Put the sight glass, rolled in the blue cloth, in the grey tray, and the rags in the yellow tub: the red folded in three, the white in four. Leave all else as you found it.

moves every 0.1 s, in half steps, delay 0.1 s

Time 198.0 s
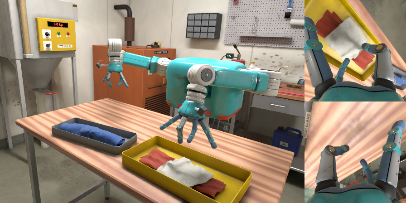C517 R450568552500600500561500579042t500472623i593500612m500528623r408500612e442534621 L531577415481595476441469426045t500529623i596500608m500470623r404500608e606537454

L560440543495500505500
L562444543495500505500
L559448539495500505500
L545458532495500505500
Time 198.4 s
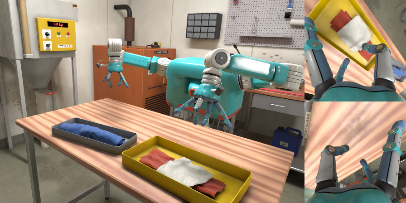C517 R450568552500600500561500579042t500472623i593500612m500528623r408500612e442534621 L543565423477593471442464427045t500529623i596500608m500470623r404500608e623531452

L533468522
L517482513
L505494505500500500500
hold
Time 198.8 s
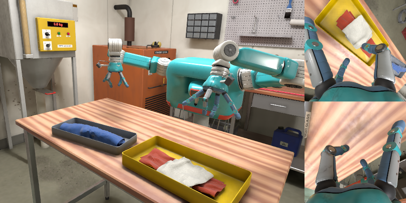C517 R450568552500600500561500579042t500472623i593500612m500528623r408500612e442534621 L549560427476592470443461428045t500529623i596500608m500470623r404500608e632528452

hold
hold
hold
hold
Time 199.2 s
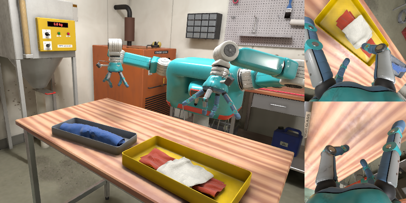C517 R450568552500600500561500579042t500472623i593500612m500528623r408500612e442534621 L549560427476592470443461428045t500529623i596500608m500470623r404500608e632528452

hold
hold
hold
hold
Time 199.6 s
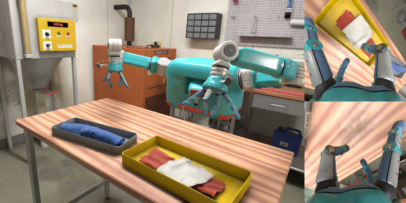C517 R450568552500600500561500579042t500472623i593500612m500528623r408500612e442534621 L549560427476592470443461428045t500529623i596500608m500470623r404500608e632528452

done
